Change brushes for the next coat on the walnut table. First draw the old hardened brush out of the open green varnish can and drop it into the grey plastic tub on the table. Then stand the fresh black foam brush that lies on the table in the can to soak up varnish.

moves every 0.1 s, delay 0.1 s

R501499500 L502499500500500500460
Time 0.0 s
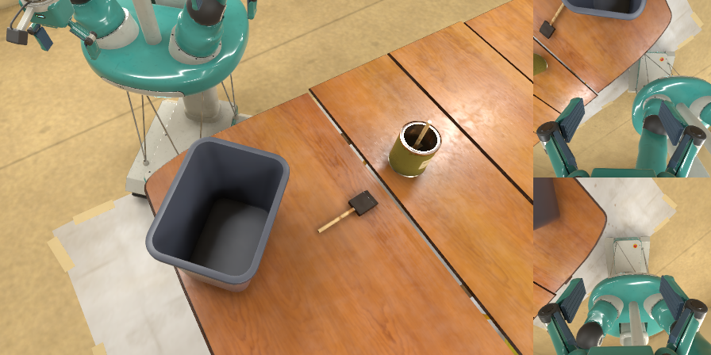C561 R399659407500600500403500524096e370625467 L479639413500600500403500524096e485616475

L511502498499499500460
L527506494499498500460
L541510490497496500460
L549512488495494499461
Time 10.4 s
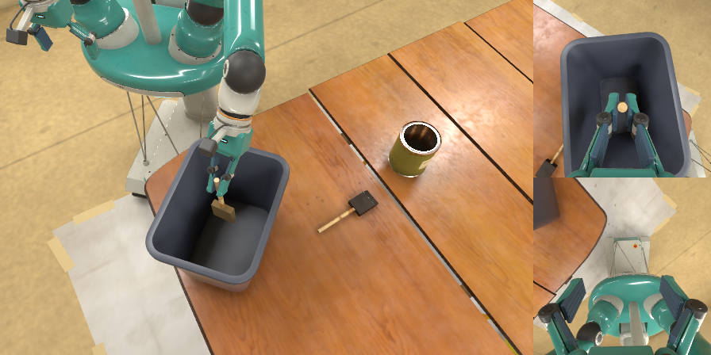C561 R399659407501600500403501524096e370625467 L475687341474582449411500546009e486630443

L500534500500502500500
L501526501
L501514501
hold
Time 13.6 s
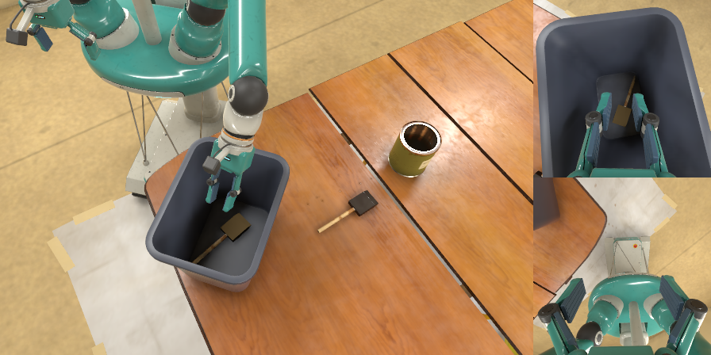C561 R399659406501600500403500524096e370625467 L475699341473582450413500549029e487633440

L543480513503505496500
L552492514504507495500
L554500515504508495500
L555503515504507494500
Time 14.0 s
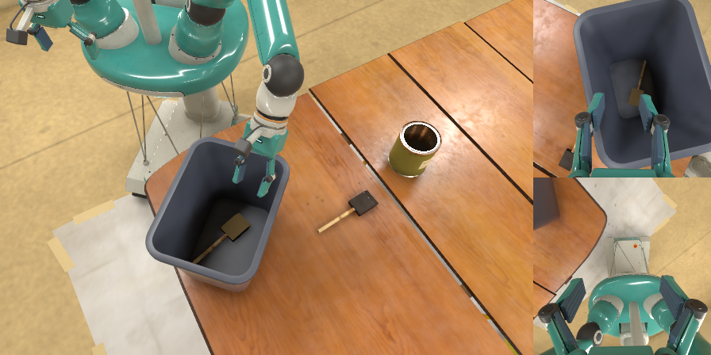C561 R399659407501600500403501524096e370625467 L494690347474586456417503556048e491633442

L555504516504507494500
L554504516504507494500
L554505515505507494500
L554508514505507494500
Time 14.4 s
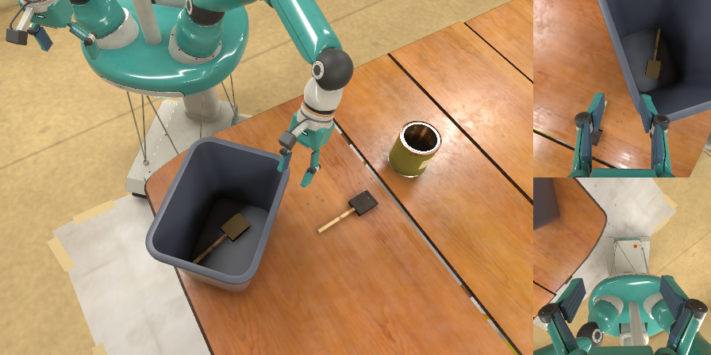C561 R399659407501600500403501524096e370625467 L517691354477590464424506565048e499639440

L552514513504507494500
L543527508504507494500
L532540503504507494500
L520550499504507494500
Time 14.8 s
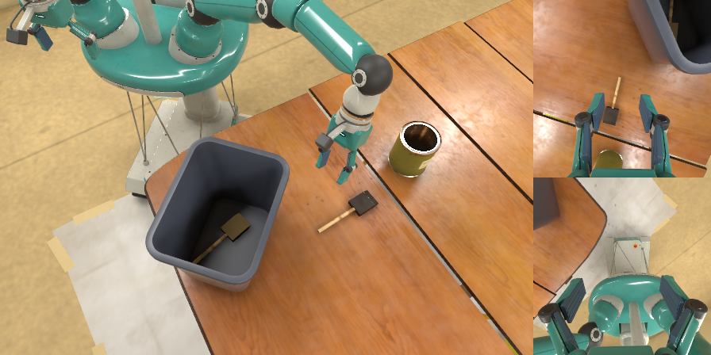C561 R399659407501600500403501524096e370625467 L535698358481594471431508572048e507653434

L512553496504507494500
L507554494504507494500
L504553493504507494500
L501548493503506495500
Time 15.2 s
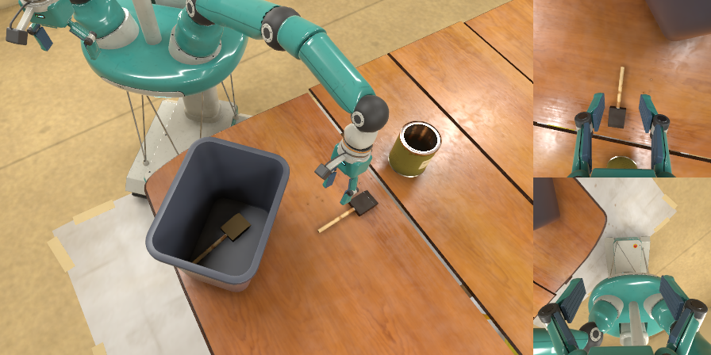C561 R399659407501600500403501524096e370625467 L541723357487597480441509580048e509664429

L499542493502504496500
L499534494501502498500
L499526495
L501514497
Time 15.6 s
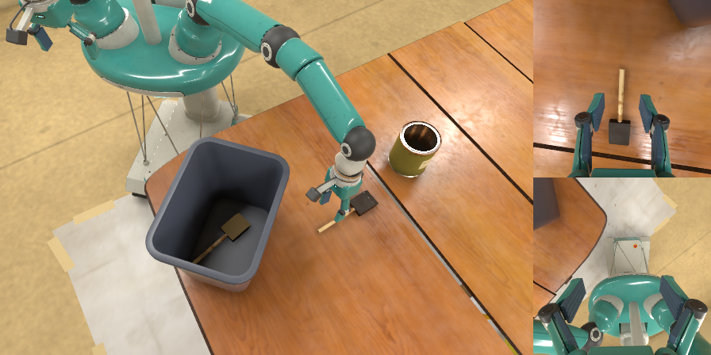C561 R399659407501600500403501524096e370625467 L540741354490598484446508584048e509674425

L501504499500500500500
hold
L501499500
L501501499
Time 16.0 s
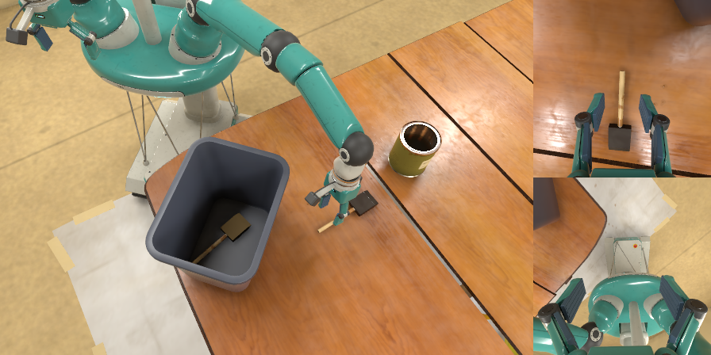C561 R399659407501600500403501524096e370625467 L540743354490598484446508584048e509676424

L500510498
L499521497
L499525497
L499524496500500500471
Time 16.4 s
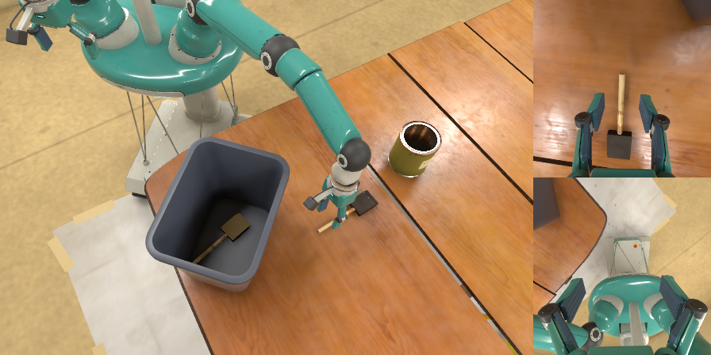C561 R399659407501600500403501524096e370625467 L539749353490598484446508584048e509679423

L499519497
L499515497
L500511498
L501508498
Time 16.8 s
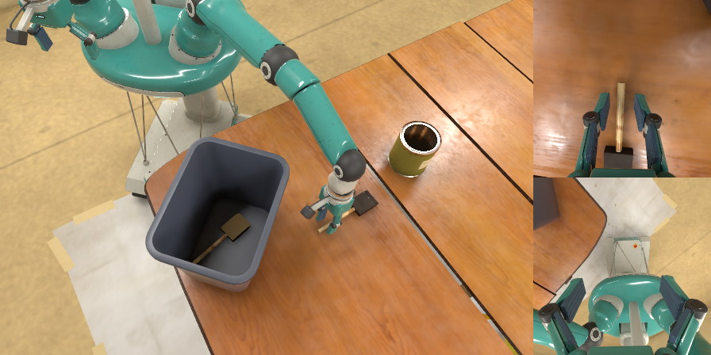C561 R399659407501600500403501524096e370625467 L538757352490598484446508584027e508685421

L501504499
hold
hold
L501499499500500500481
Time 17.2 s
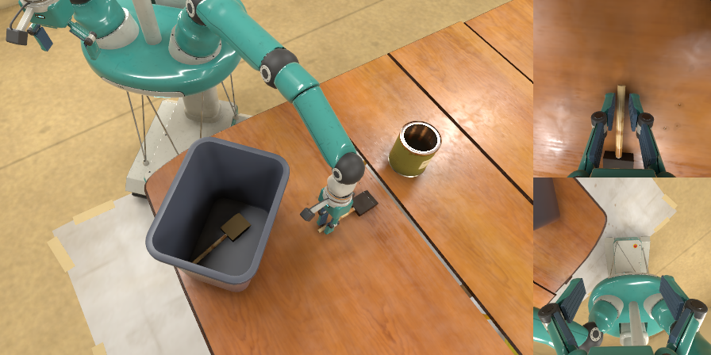C561 R399659407501600500403500524096e370625467 L538759352490598484446508584019e508687421

hold
L501499500
hold
hold
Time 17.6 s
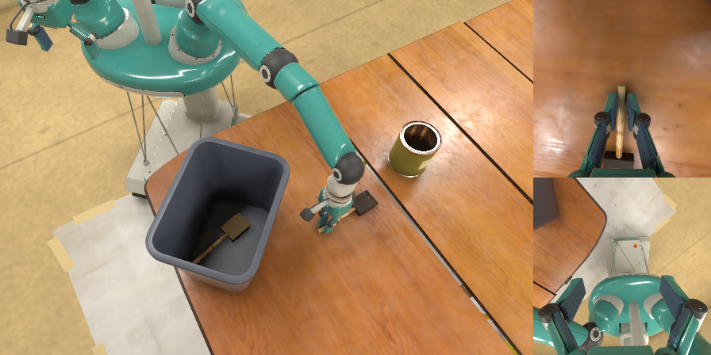C561 R399659407501600500403500524096e370625467 L538759352490598484446508584010e508687421

hold
hold
hold
hold
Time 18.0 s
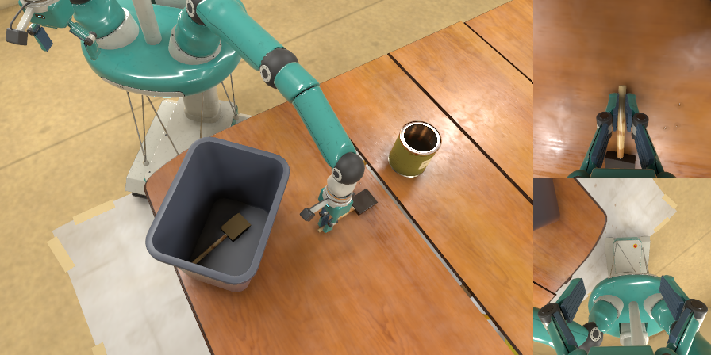C561 R399659407501600500403500524096e370625467 L538759352490598484446508584009e508687421

hold
L501500499
hold
L501500500
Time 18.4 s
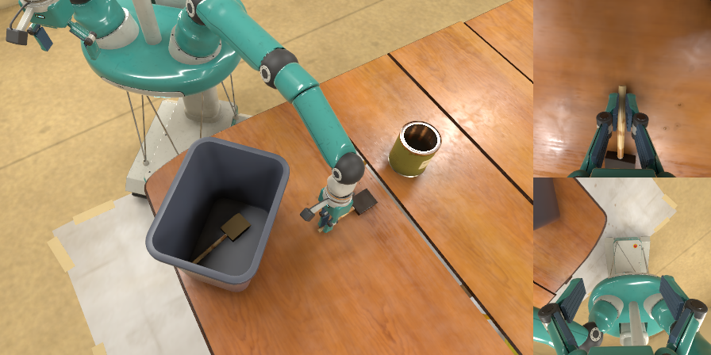C561 R399659407501600500403500524096e370625467 L538759351490598484446508584009e508687421

hold
hold
L502487500
L502473500
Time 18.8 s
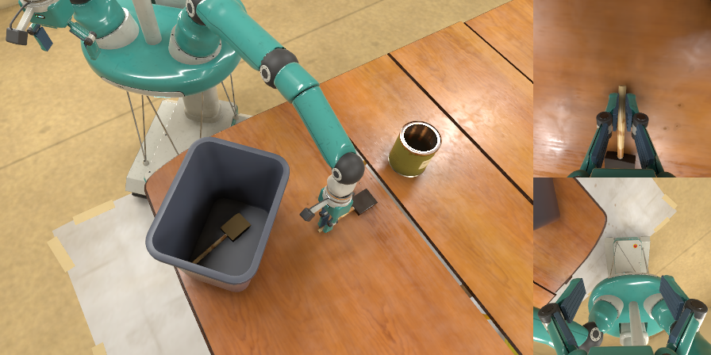C561 R399659407501600500403500524096e370625467 L538758352490598484446508584009e508687421

L502458500497499501500
L503452502495497503500
L506449503491494506500
L509451504488491508500
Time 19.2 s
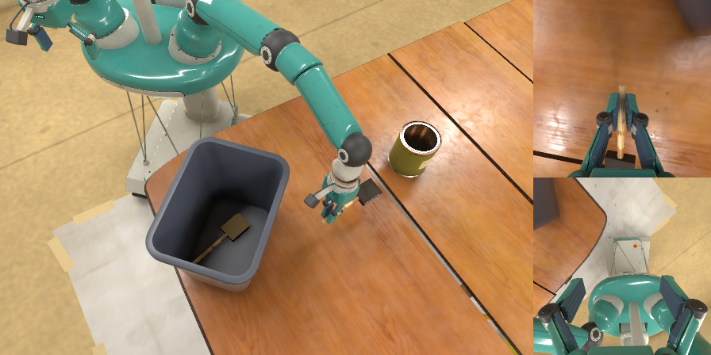C561 R399659407501600500403500524096e370625467 L539741352488597478443511582009e509675424

L511453505486490509500
L513454506486490509500
L518457508486491509500
L522459510486491509500
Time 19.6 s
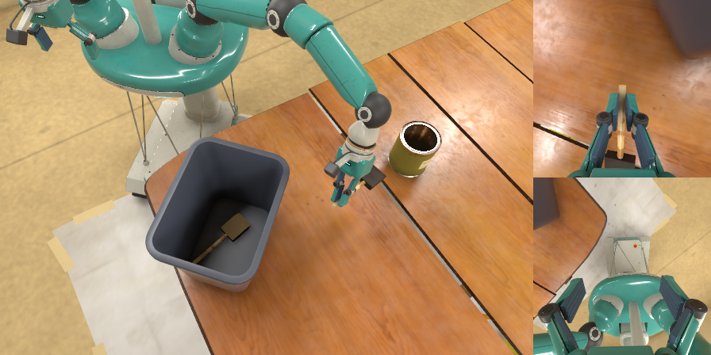C561 R399659407501600500403500524096e370625467 L543723354482590460432518571009e512659434

L526463513486490509500
L529466516486490509500
L532469517486490509500
L534472518486490509500
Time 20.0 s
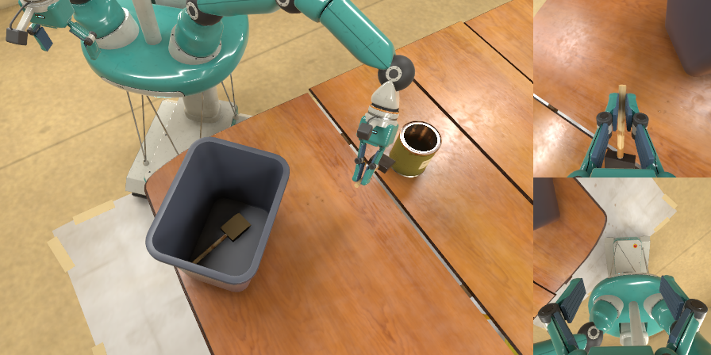C561 R399659407501600500403501524096e370625467 L555705360479575437419522554009e516652445

L535473518486490509500
L535473518486490508500
L535473518486491508500
L535473519486491509500
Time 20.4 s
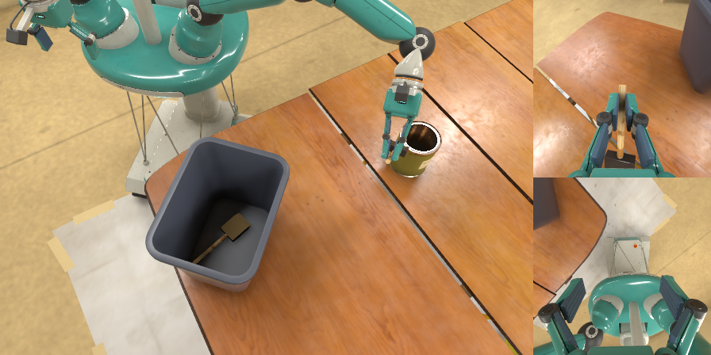C561 R399659407501600500403501524096e370625467 L569694368481557420409521536009e521651453

L535473519486490509500
L535473519485490509500
L536473519485490509500
L537475519486490509500
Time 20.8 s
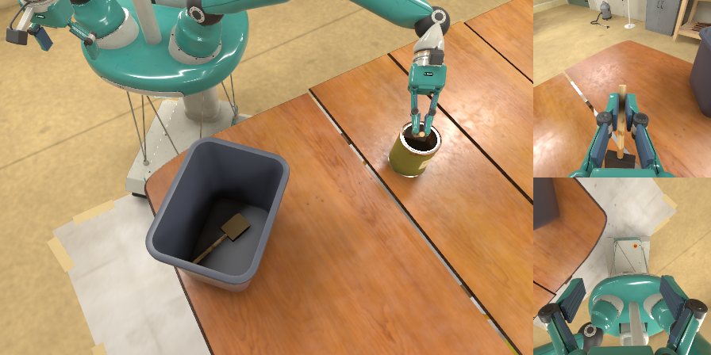C561 R399659407501600500403501524096e370625467 L583682376487537408403514519009e526654460

L537481522486490509500
L536490525486490508500
L531506525488491507500
L523520522491493505500
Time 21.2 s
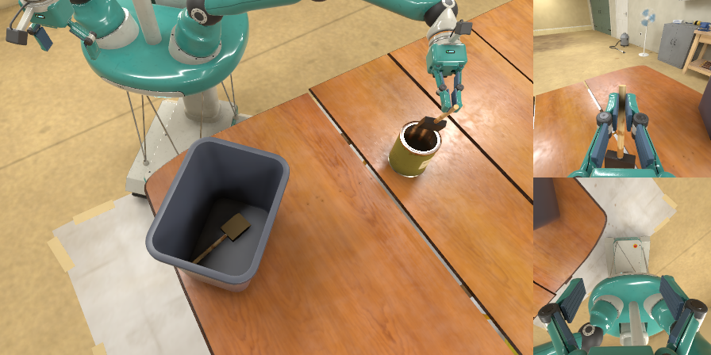C561 R399659407501600500403501524096e370625467 L596675385496519402400505505009e531660465

L513526516495496503500
L506524511498499502500
L503514506
L502505502500500500500
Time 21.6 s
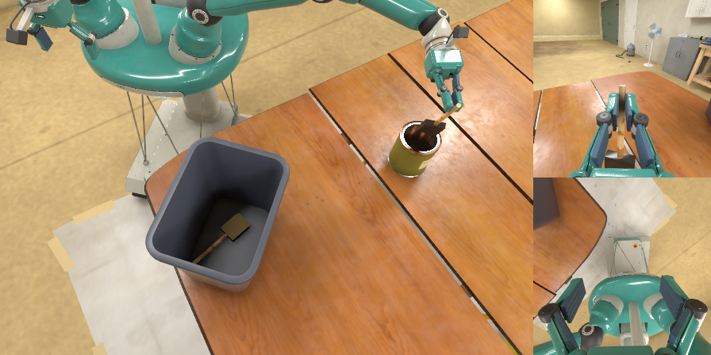C561 R399659407501600500403501524096e370625467 L602684392502510400400500498009e534664469

hold
L501500499
hold
hold
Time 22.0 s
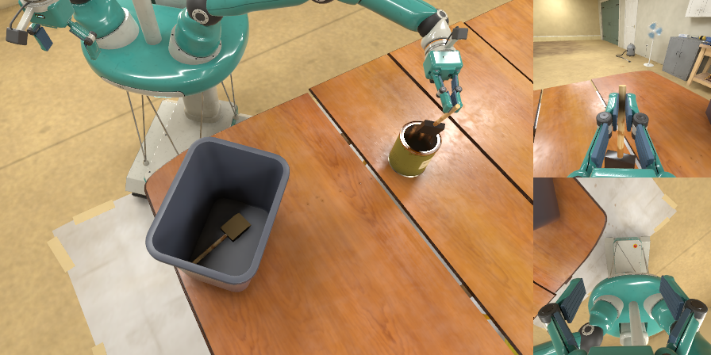C561 R399659407501600500403500524096e370625467 L603686393502510400400500498009e534664469

hold
hold
hold
L502513504
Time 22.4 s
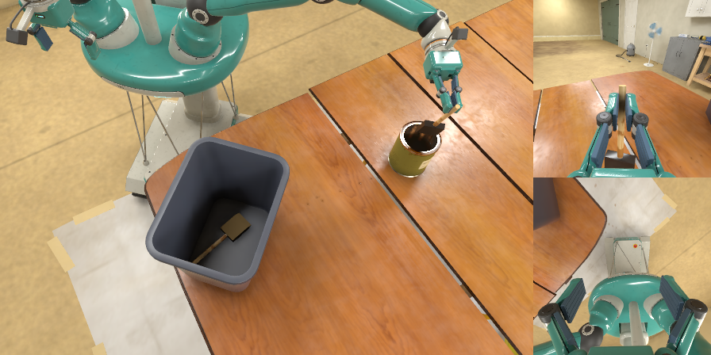C561 R399659407501600500403500524096e370625467 L603686393502510400400500498009e534665469

L501527508
L502537511
L502539512
L501540512
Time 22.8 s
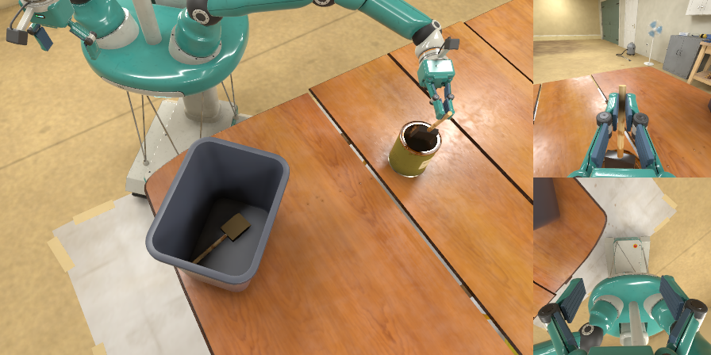C561 R399659407501600500403500524096e370625467 L603698396502510400400500498009e536667470

L501538512
L501534511
L501531510
L501525507
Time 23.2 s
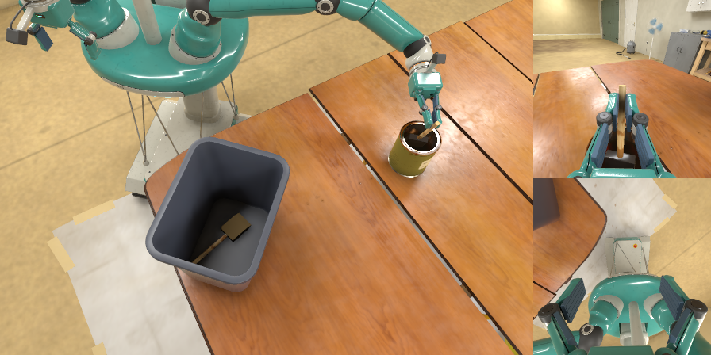C561 R399659407501600500403501524096e370625467 L603712401502509400400500498009e539675472

L501520506
L501514505
L501510503
L502505501
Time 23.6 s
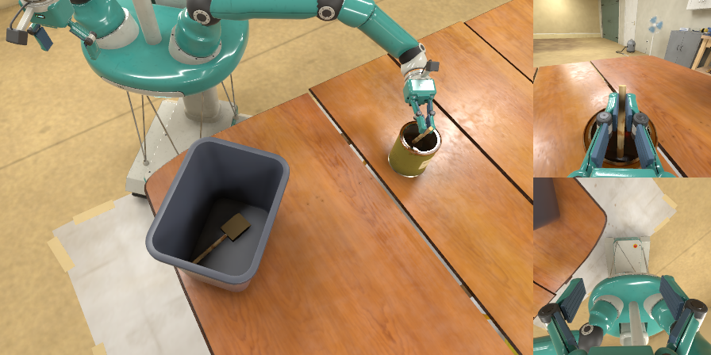C561 R399659407501600500403501524096e370625467 L602721404502510400400500498009e540681473

hold
hold
hold
hold
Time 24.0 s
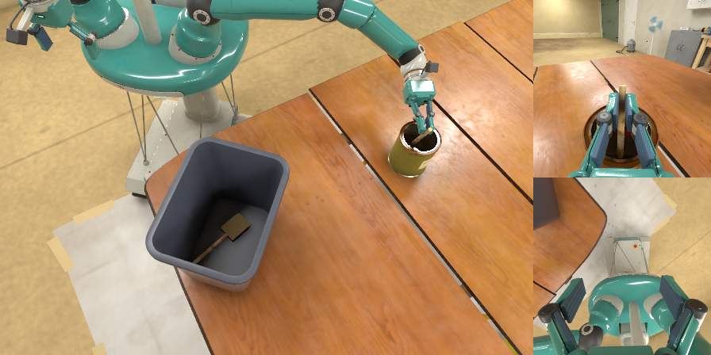C561 R399659407501600500403501524096e370625467 L602722404502510400400500498009e540682473

L501500500500500500520
hold
hold
hold
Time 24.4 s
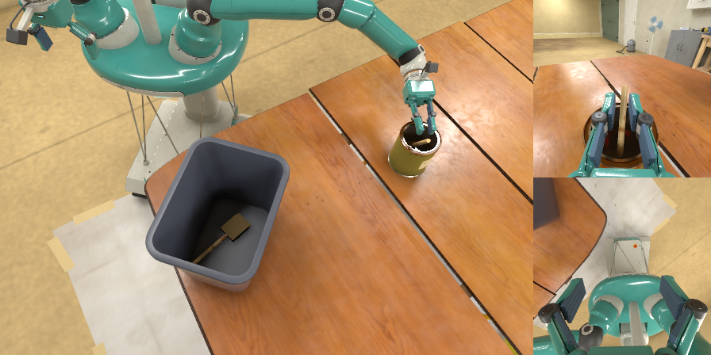C561 R399659407501600500403500524096e370625467 L602722404502510400400500498024e540682473

L501498501500500500519
L501491507
L501483514
L501475521
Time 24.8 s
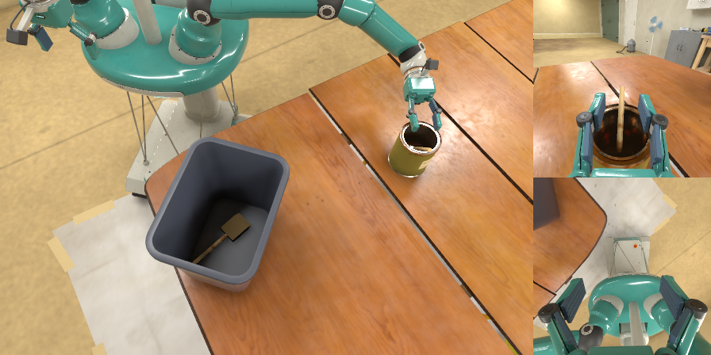C561 R399659407500600500403500524096e370625467 L602720406502510400400500498048e540680473

L501470524
L501469525
L501472523
L501476520
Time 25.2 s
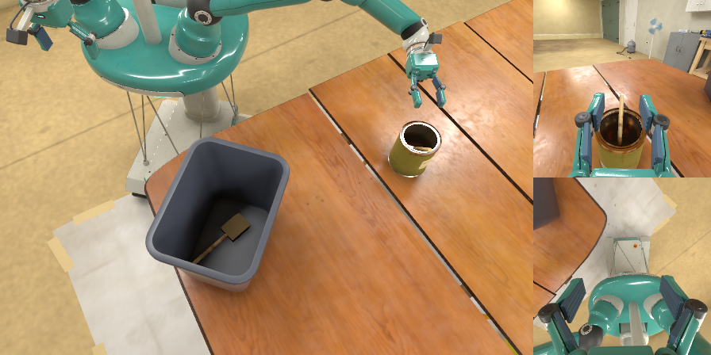C561 R399659407500600500403500524096e370625467 L602708416502510401400500498048e538670478

L501481516
L501489508
hold
L501500500
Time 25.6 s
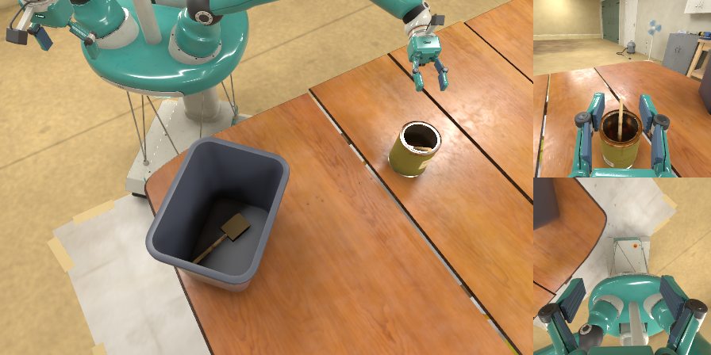C561 R399659407500600500403500524096e370625467 L602701421502510401400500498048e537665481

hold
hold
hold
hold
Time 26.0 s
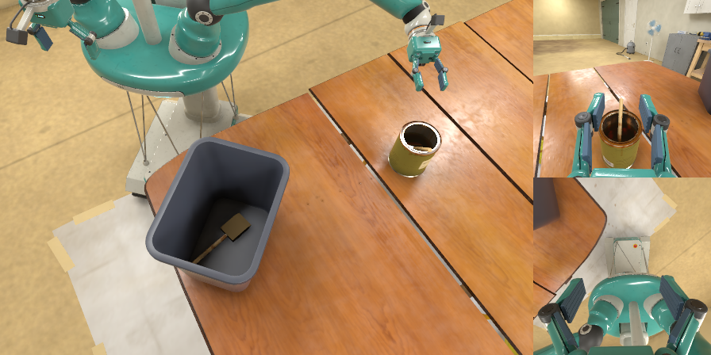C561 R399659407501600500403500524096e370625467 L602701421502510400400500498048e537665482

hold
hold
hold
hold
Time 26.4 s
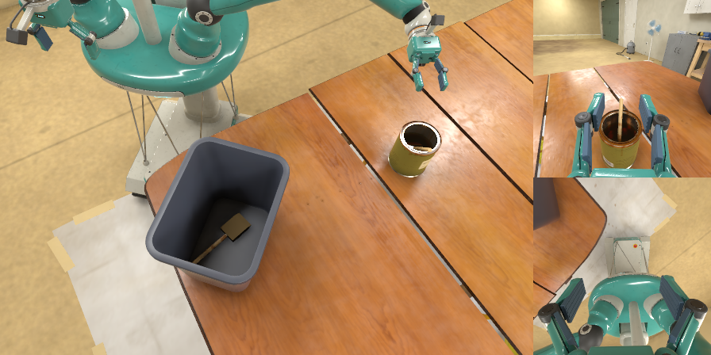C561 R399659407501600500403500524096e370625467 L602701421502510400400500498048e537665482

hold
hold
hold
hold
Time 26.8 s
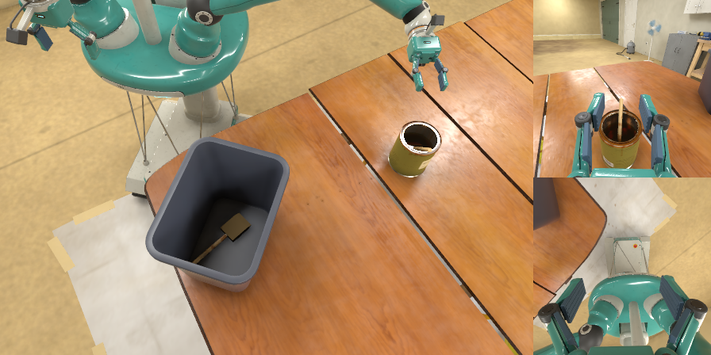C561 R399659407501600500403500524096e370625467 L602701421502510400400500498048e537665482

hold
hold
hold
hold
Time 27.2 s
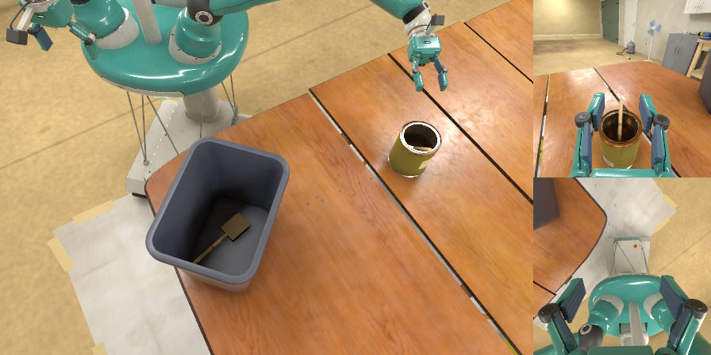C561 R399659407501600500403500524096e370625467 L602701421502510400400500498048e537665482

done
